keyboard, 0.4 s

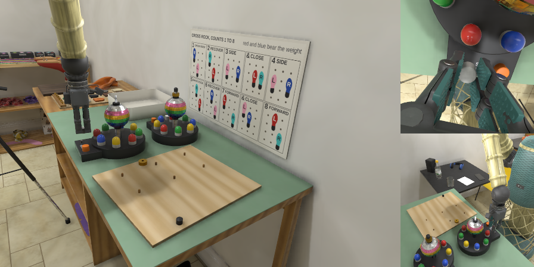R -409 389 920, 0 100 0, 42 0 -91, 21. Camera 1305, 2 39 92, 100 -5 0

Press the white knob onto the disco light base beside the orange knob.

> a1 f7 w4 x20
